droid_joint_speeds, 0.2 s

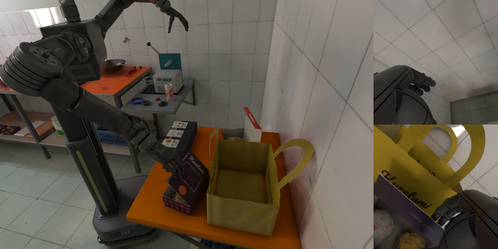R joints 10 96 -63 113 -5 -45 125, 368 -531 131, 17 -13 -98, 78 -59 22, 42, tips 13 13 105, 18 67 105, 3 68 105, -10 66 102, -23 67 92. L joints 135 45 -117 111 88 -68 65, 522 162 481, 0 0 -100, -100 0 0, 81, tips 13 10 103, 18 -89 104, 3 -90 105, -11 -90 102, -24 -88 86. Torso joints 882. Base. Camera 357 -1030 622, 12 84 -53, 98 -19 -8

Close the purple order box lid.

[-0.13, -0.31, -0.17, -0.13, -0.41, -0.20, 0.27, 0.54, 0.000, -0.010, 0.002, 0.000, -0.013, 0.000, 0.000, -0.017, 0.000, 0.000, -0.013, 0.000, 0.000, -0.015, 0.000, 0.00, 0.01, 0.00, 0.01, 0.00, 0.00, 0.00, 0.00, 0.000, 0.000, 0.000, 0.000, 0.000, 0.000, 0.000, 0.000, 0.000, 0.000, 0.000, 0.000, 0.000, 0.000, 0.000, 0.000, 0.000, 0.000, 0.00]
